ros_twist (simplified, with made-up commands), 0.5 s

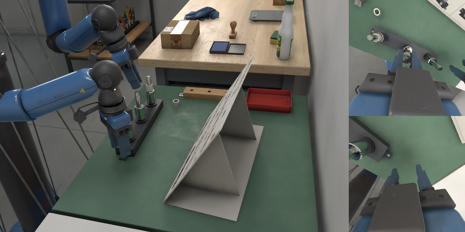R 380 -120 92, 0 0 -100, 75 -66 0, 46. L 357 112 176, 29 7 -96, 22 -98 0, 23. Base. Camera 743 -810 669, -23 81 -54, 97 24 -7

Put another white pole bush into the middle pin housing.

right_twist: {linear: {x: 0.000, y: 0.000, z: 0.000}, angular: {x: 0.00, y: 0.00, z: 0.00}}
right_gripper: {position: 0.046}
left_twist: {linear: {x: 0.004, y: -0.014, z: -0.009}, angular: {x: 0.01, y: -0.01, z: 0.00}}
left_gripper: {position: 0.000}
cmd_vel: {linear: {x: 0.000, y: 0.000}, angular: {z: 0.000}}
